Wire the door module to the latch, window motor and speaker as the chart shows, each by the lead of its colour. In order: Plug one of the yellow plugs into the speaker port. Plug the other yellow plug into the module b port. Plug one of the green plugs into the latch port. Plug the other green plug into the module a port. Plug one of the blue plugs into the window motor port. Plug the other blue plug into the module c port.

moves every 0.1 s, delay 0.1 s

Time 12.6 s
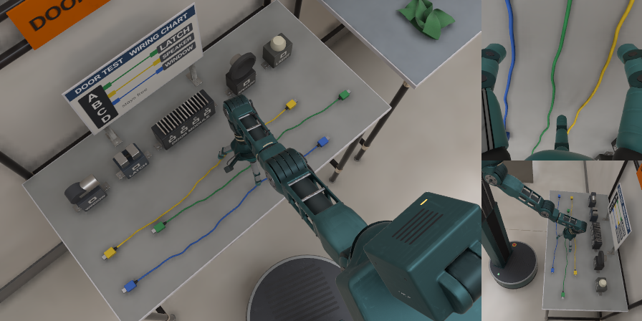C571 R501851375500600500461500592148t500416653i573542653m427542653e523768338

hold
R501499504501501501500t500506500i495497500m505497500
R503497511503503501500t500512500i490494500m510494500
R508494522507507502500t500511500i490494500m510494500
R512491532510510504500t500509500i491495500m509495500
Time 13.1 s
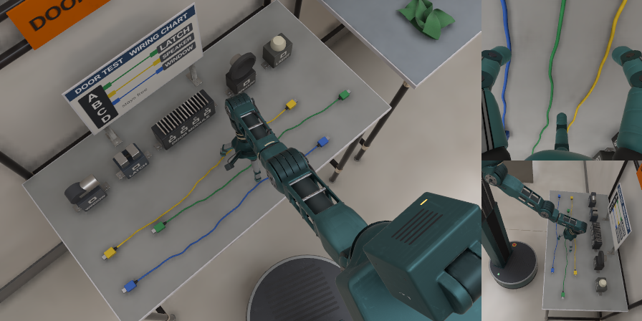C571 R501850379499600503464497593134t500425653i565538653m435538653e524768339

R519488540513513505500t500506500i491495500m509495500
R526484546515516506500t500505500i491495500m509495500
R534484544517518506500t500505500i491495500m509495500
R542485539518519506500t500507500i491495500m509495500
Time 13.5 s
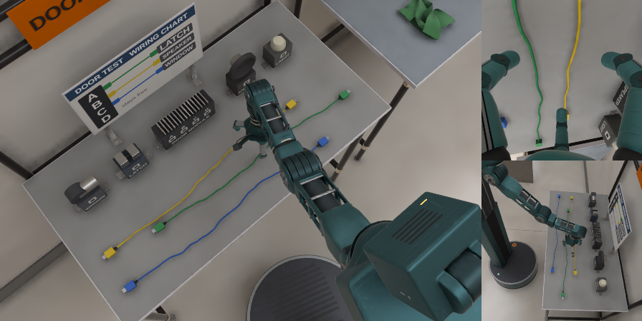C571 R511844396495597523484476596113t500433653i555532653m445532653e533773339

R550487528518520506500t500508500i490495500m509495500
R556490515517520505500t500508500i490494500m510494500
R558494498515520504500t500508500i490494500m510494500
R557496485514519504500t500508500i496498500m504498500
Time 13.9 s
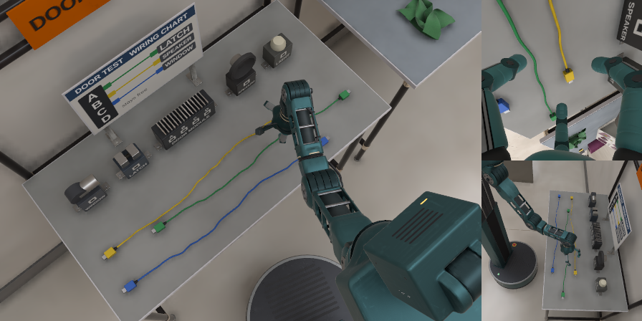C571 R533839406498588547514453587089t500442653i544525653m456525653e546785332

R554498472512519503500t500508500i496497500m504497500
R551499464510518503500t500508500i497498500m503498500
R547499458508518502500t500501499i497498499m503498499
R543498455506518502500t500509498i486492497m513492497
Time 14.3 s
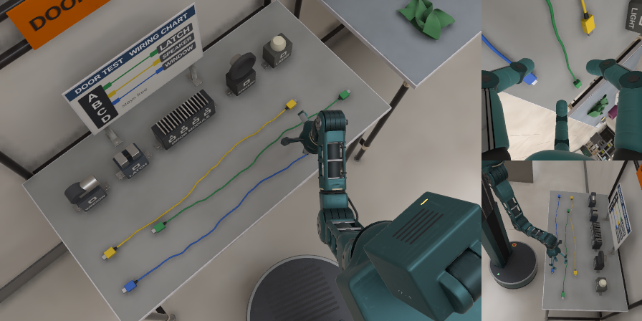C571 R555838394509579560538442572075t500452653i538522653m461522653e557798311

R541499454505518502500t500503500i499500500m501499500
R540500454504519502500t500504500
R541501456503522503500
R543504460503525504500t500501500
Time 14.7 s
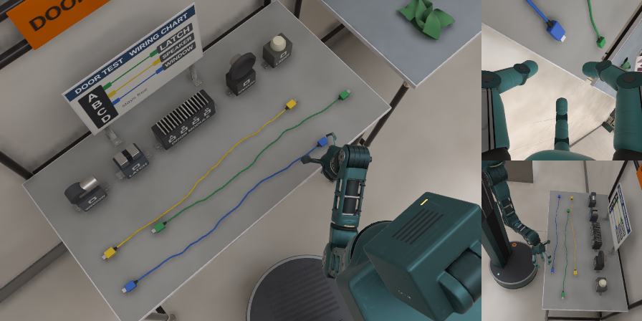C571 R572837374522576561557439555067t500456652i535520652m465520652e560805290

R545508468503527504500
R546511478503528505500
R546513486505528505500
R546513489507528504500
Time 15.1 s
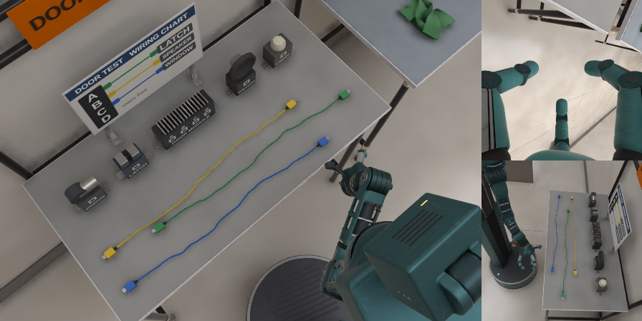C571 R592841362539575553578442525069t500457652i537521653m463521653e558806278

R543510486509528502500
R540505482511527501500
R535499478513526500500
R530495473515525499500
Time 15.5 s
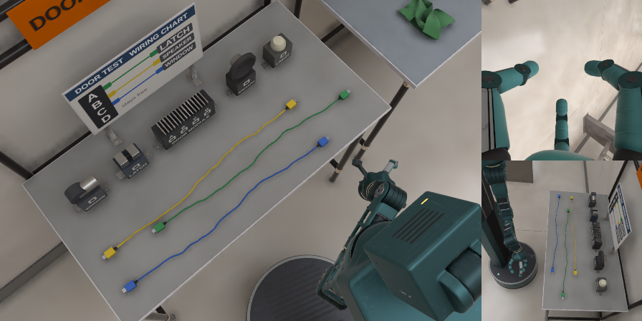C571 R610844355556570544582445484069t500457652i537521653m463521653e556806274

R525489468516524497500
R520483463516524496500
R515480463515522496500
R510479466514519496500
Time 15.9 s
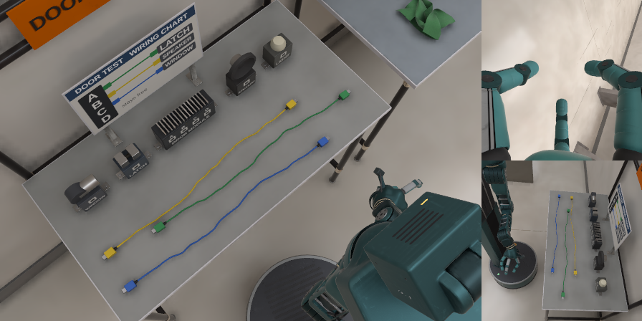C571 R620838340572559536568450446069t500457652i537521653m463521653e547804264

R506482473511515496500
R504486480508511497500
R503492489504506498500
hold
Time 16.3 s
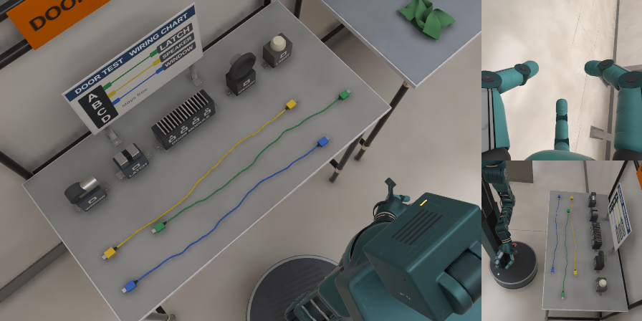C571 R623831330581551529553457427069t500457652i537521653m463521653e536801257

hold
hold
hold
B504500500
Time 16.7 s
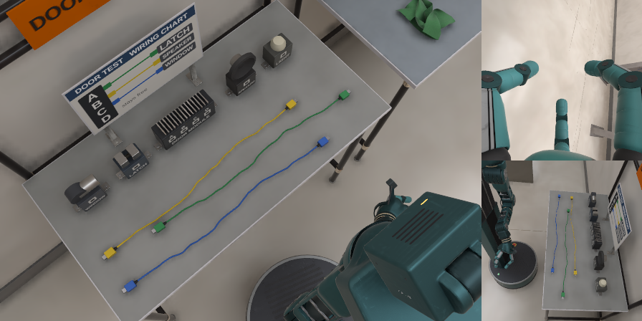C571 R623831329582550528552457426069t500457652i537521653m463521653e535801257

B515500500
R499500501 B530500500
B544500500
B553500500
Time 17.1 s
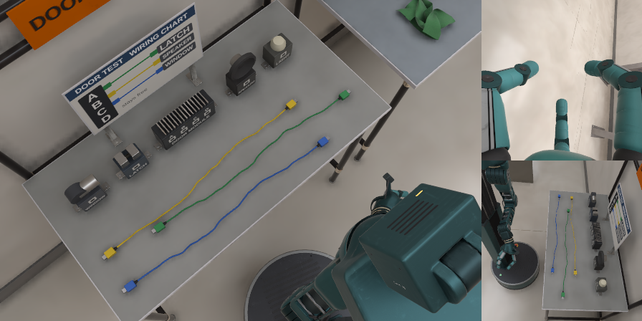C571 R620831335581550529552457426069t500457652i537521653m463521653e533801262

B559500501
B561500501
B559500501
B552500500
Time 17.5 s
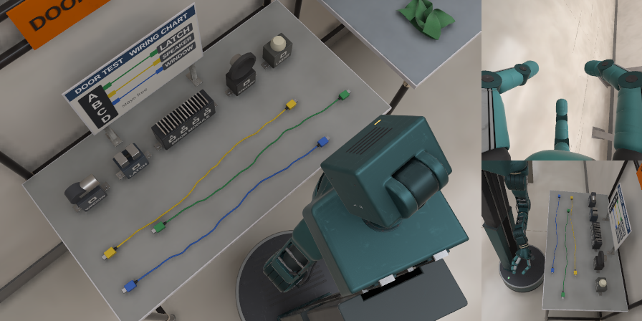C571 R610831360582550528552456427069t500457652i537521653m463521653e524801284

B541500500
B528500500
B513500500
R502499496501500500500 B503500504
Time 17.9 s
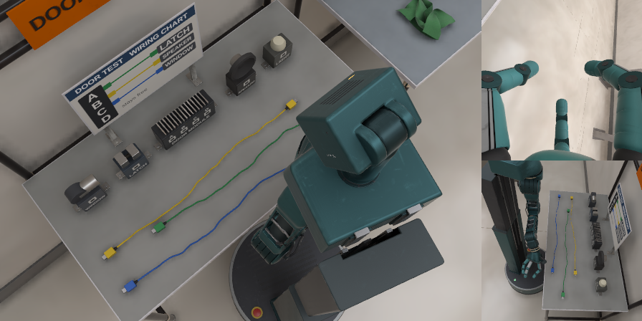C571 R603831375582550528552456427069t500457652i537521653m463521653e517801300

B499500512
B499500523
B499500533
B500500541
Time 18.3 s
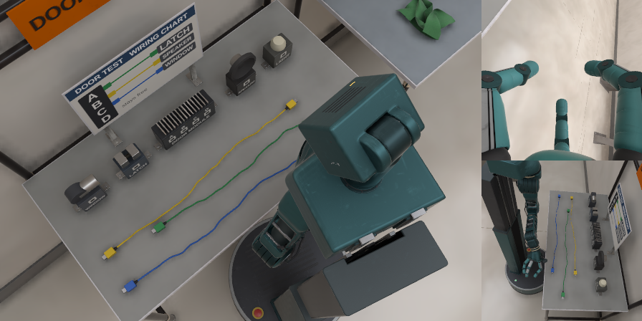C571 R601831375580550532555457429069t500457652i537521653m463521653e516800300

B500500549
R499500500 B500500558
B500500565
B500500570
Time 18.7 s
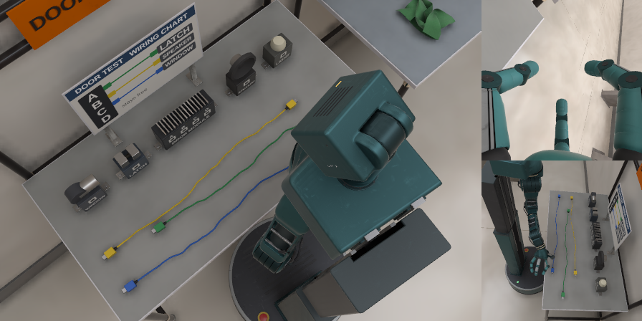C571 R589831384575550544565457438069t500457652i537521653m463521653e517800296

B500500575
B500500580
B500500583
B500500584
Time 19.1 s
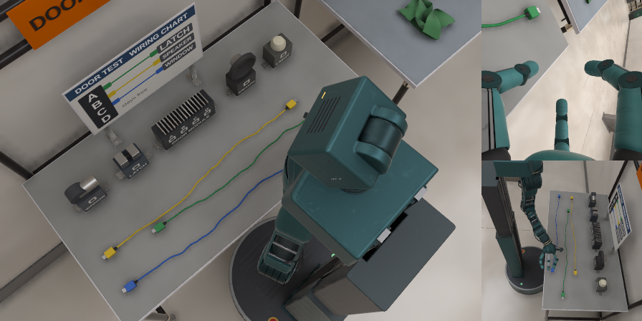C571 R570831391563550559578457454069t500457652i537521653m463521653e519800289

B500500584
B500500584
B500500583
B500500579
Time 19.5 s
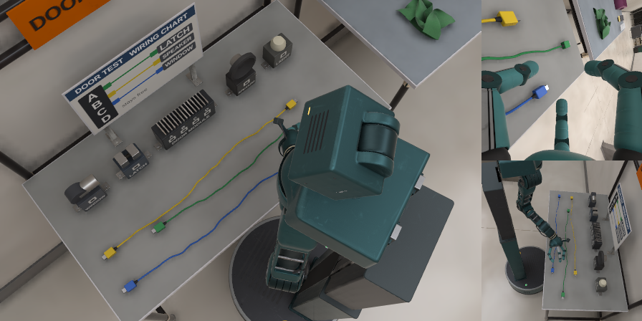C571 R547831393547550573586457474069t500457652i537521653m463521653e523800283

B500500576
B500500570
B500500565
B500500557
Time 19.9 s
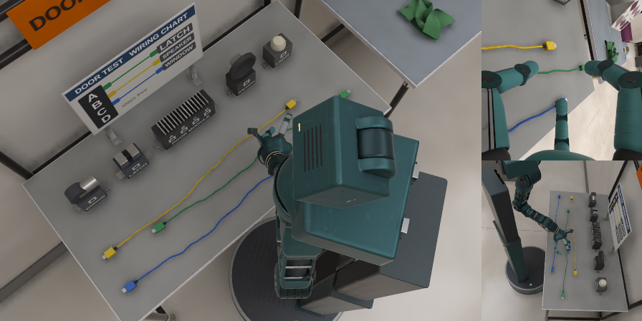C571 R528831392530550581590457493069t500457652i537521653m463521653e528800278

B500500549
B500500540
B500500531
B500500522
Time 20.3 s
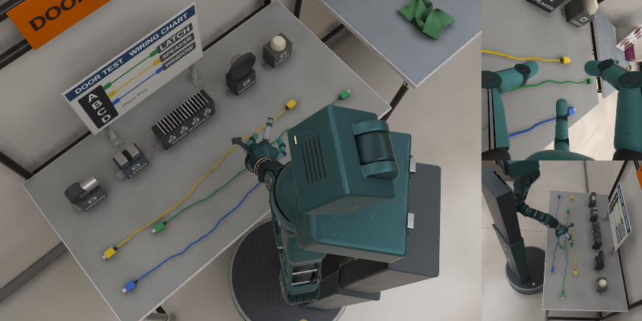C571 R516831388519550585590457506069t500457652i537521653m463521653e532800276

B500500512
R501500501
hold
hold
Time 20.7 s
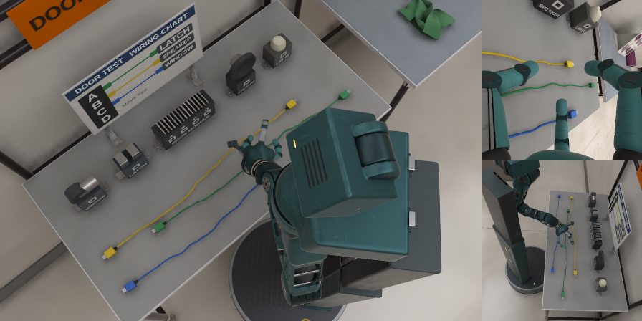C571 R513831387516550585590457509069t500457652i537521653m463521653e533800275

hold
R501502505500503500500 B500500500
R503505511500506500500
R505511521500512500500
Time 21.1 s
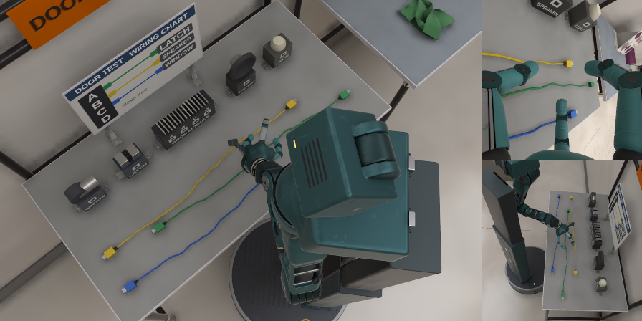C571 R514831389518550585590457506069t500457652i537521653m463521653e533801276

R506515530500517500500
R507517536500520500500
R508518538500521500500
R508518539500522500500
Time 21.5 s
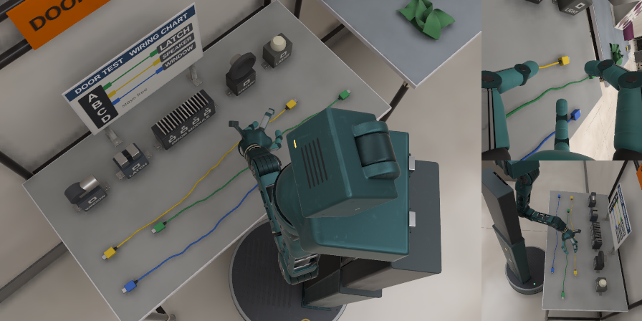C571 R518838401539550578589457484069t500457652i537521653m463521653e532804288

R507518538500521500500
R507515533500519500500
R506512527500515500500
R504508518500510501500
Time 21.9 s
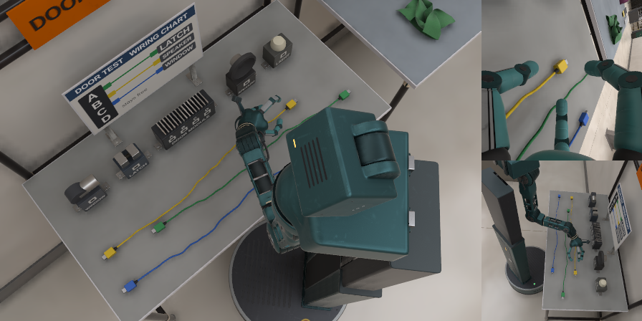C571 R522845416559549563580456459069t500457652i537521653m463521653e526806308

R502504509500505501500
R501502502500502500500
hold
hold
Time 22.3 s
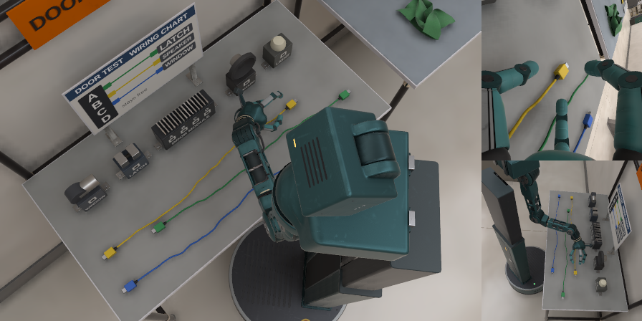C571 R522847419564550559577457453069t500457652i537521653m463521653e523805315

hold
R508501504499501500500t500502500i497498500m503498500
R516502507t500504500i495497500m505497500
R521506509500502500500t500504500
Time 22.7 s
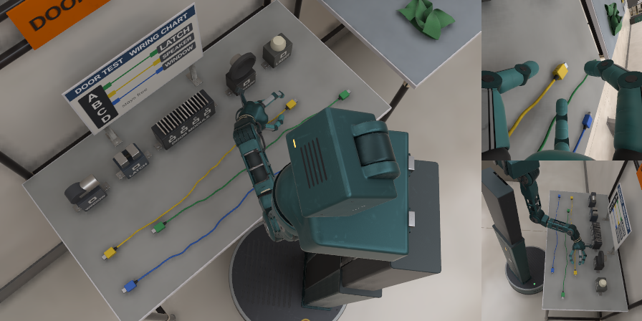C571 R525847420564550558577456453066t500458652i536521653m465520653e523805316

R523510509500502500500t500504500i495497500m505497500
R522512509t500504500i495497500m505497500
R519513509500501500500t500504500i495497500m505497500
R513514507t500504500i495497500m505497500
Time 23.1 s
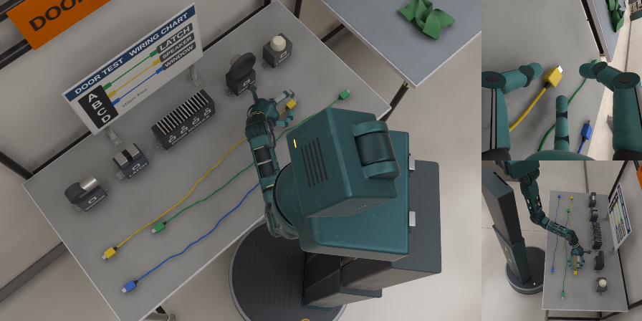C571 R534851424565550557576456451054t500463652i530517653m471517653e524805318

R508513505t500504500i495497500m505497500
R503509502t500504500i495497500m505497500
Rt500504500i495497500m505497500
Rt500504501i495497500m505497500
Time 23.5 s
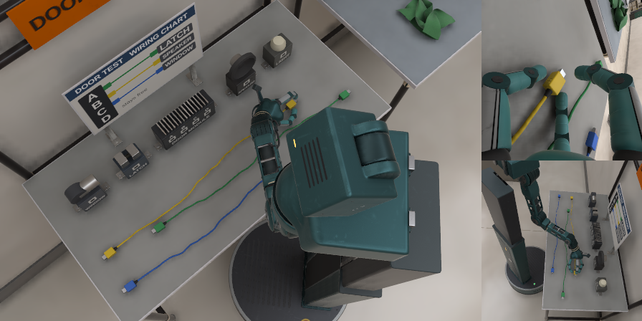C571 R537855426566550557575457451041t500469652i524514653m476514653e524804321

R500502499t500504501i495497500m505497500
Rt500504501i495497500m505497500
Rt500505500i495497500m505497500
Rt500505500i495497500m505497500
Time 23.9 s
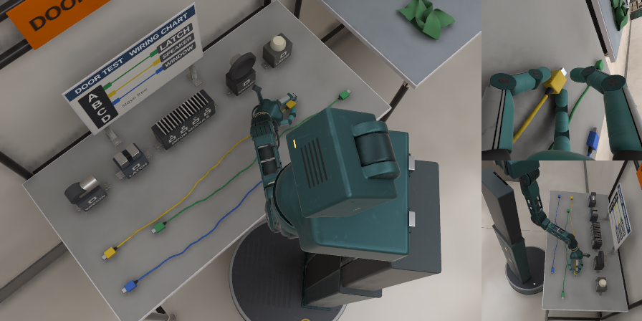C571 R537856425566550557576457451028t500475653i518511653m482510653e524804321

Rt500506500i495497500m505497500
Rt500500499i495497500m501499500
Ri495497500
Rt500500499i495497499
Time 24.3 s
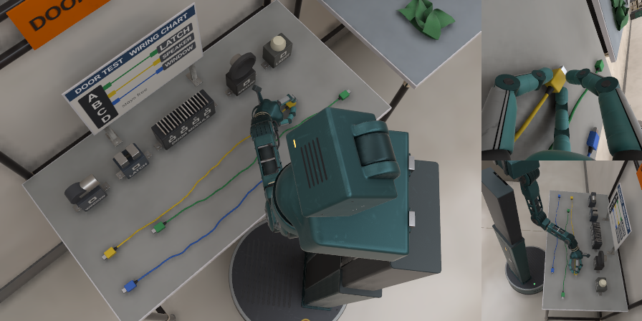C571 R537856425566550556575456451021t500477653i513507653m484509654e524804321

Ri495497500m501500499
Rt500500501i495497500
Ri495497500
Rt500506498i494496496m509495496
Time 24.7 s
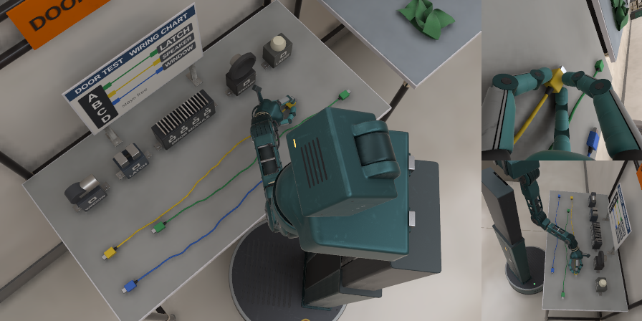C571 R537856425566550556575456451017t500476653i507504653m484509653e524804321

Rt500515493i484491488m519489489
Rt500517492i483490486m521488487
Rt500519491i484491487m523487485
Rt500520490i484490487m525486483
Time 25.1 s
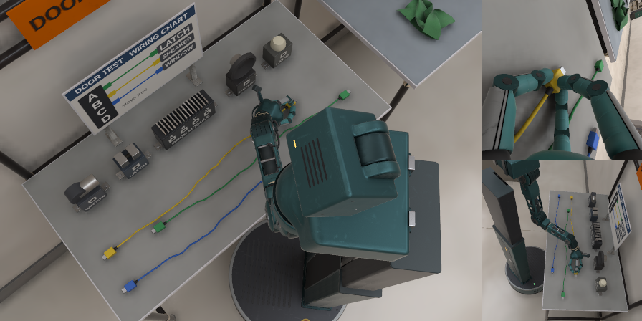C571 R537856425566550557575456451010t500478652i501501649m486508652e524804321

hold
Ri485491488
hold
R500499499
R498489499500495501500
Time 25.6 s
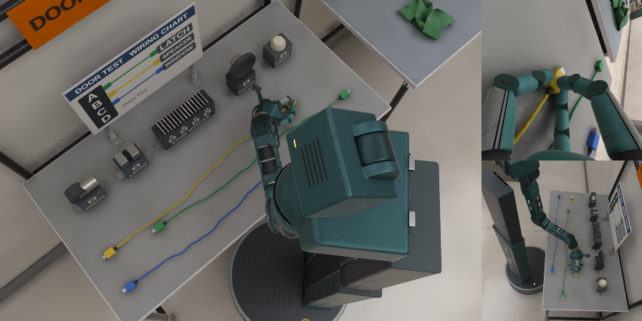C571 R537856425566550557575456451009t500479652i501501649m486508652e524804321

R495478499501489500500
R493475499501483500500i486492489m524485483
R492479499502478500500m524485483
R492484499502476500500t500521489i485491488m526484481
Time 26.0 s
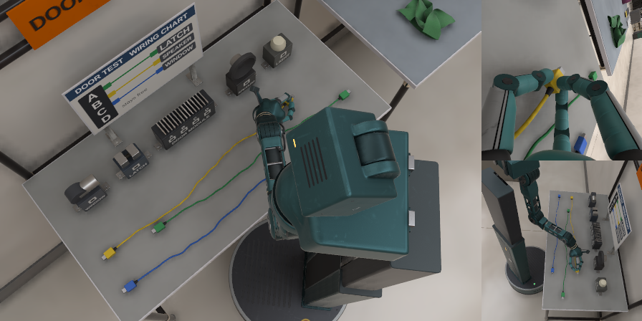C571 R534848425554550568583457465009t500479652i501501649m486508652e525805316

R491489500502476499500t500524487i482489485m529482478
R490493500502476499500t500520490i487492490m524484483
R490495500503476500500m524484483
R490496500503477500500m524484483
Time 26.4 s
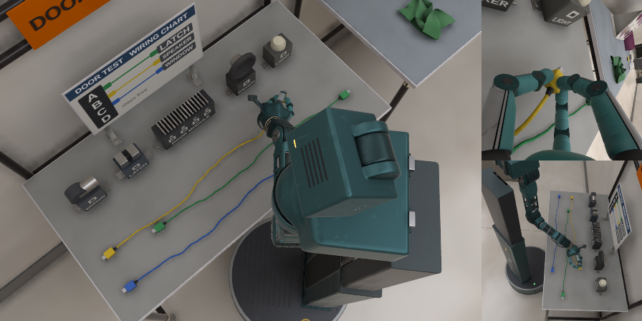C571 R530844425528548584590457494009t500479652i501500649m486508652e527806310

R491497500502477500500m524484483
R491498501502476500500i488492491m524484483
R491499501502476500500t500521489i486491490m526483481
R491499502502476500500t500524486i483490486m529481477
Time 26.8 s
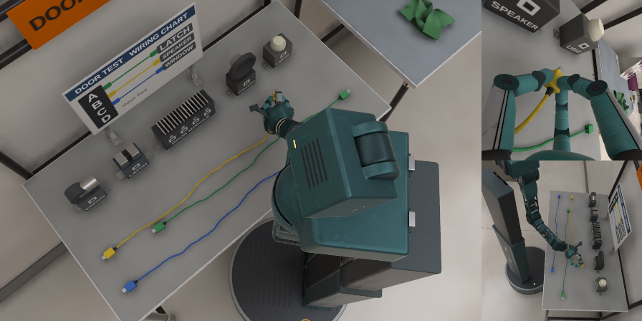C571 R525842426497544590587457524009t500479652i501500649m486508652e528805313

R490500502502477500500t500522489i486492490m526482481
R490501502503477500500t500524487i484490487m529481478
R489502503503476500500t500521489i487492490m526482481
R488502505502476500500i487492490m526482481
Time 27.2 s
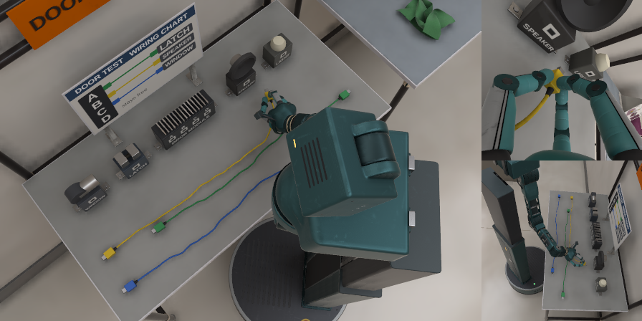C571 R520842426467541585575456550009t500479652i501500649m486508652e532804322

R487504507502478500500i487492490m526482480
R486507510501484500500i489493491m524482481
R486509511500490499500t500520489i489493492m524482482
R491506508500495499500i489493492m524482482
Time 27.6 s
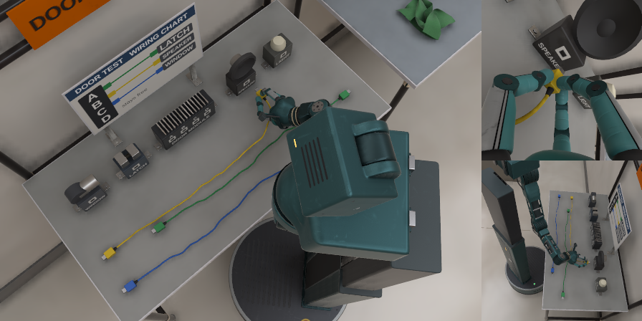C571 R514845429445538574559455567009t500479651i501500649m486508652e537799336

Rt500523487i486491489m527481478
Rt500520490i490493493m524482482
Ri490493493m524482482
R500500500m524482482
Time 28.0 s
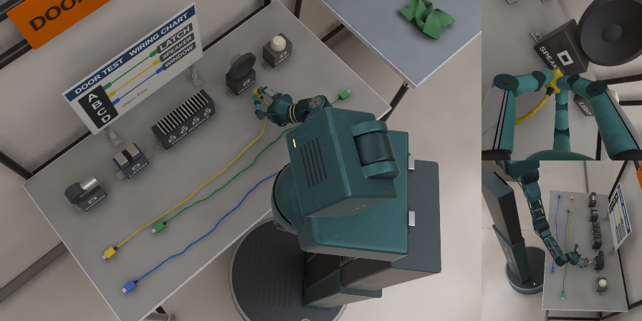C571 R512846431443539573556454569009t500479651i501500649m486508652e537798340

R497500502t499521489m524482481
R494500505499501499500m524482481
R493500506i490493493m524481481
R493499506499501499500i490494493m524481481
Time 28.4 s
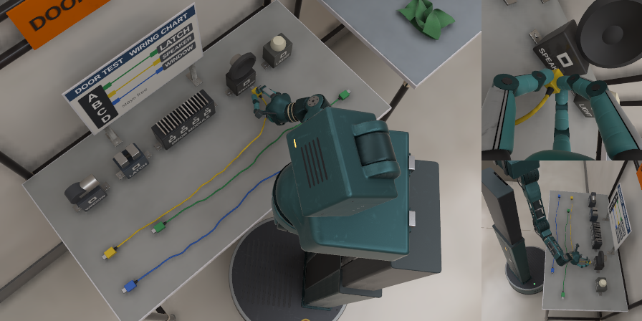C571 R510846432444540573557454569009t500479651i501500649m486508652e537797340

R494499505499501499500m524481481
R494499505499501499500t499521489i491494493m524481481
R495499504t499521489i491494494m524481481
R496499504t499521489i491494494m524481481
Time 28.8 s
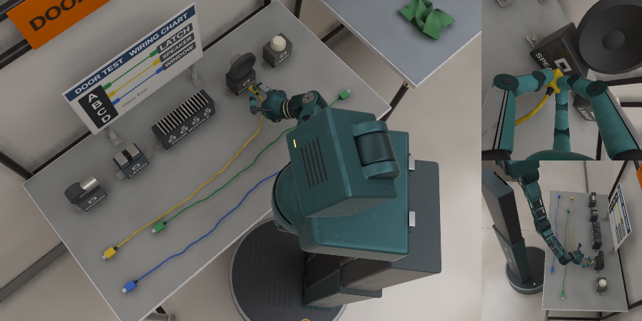C571 R508846434446542573557454568009t500479651i501500649m486508652e535797342

R496500504t499521489i491494494m524481481
R496500504t499521489i491494494m524481481
R496500504t499521489i491494494m524481481
R497500504t499521489i492494495m524481481
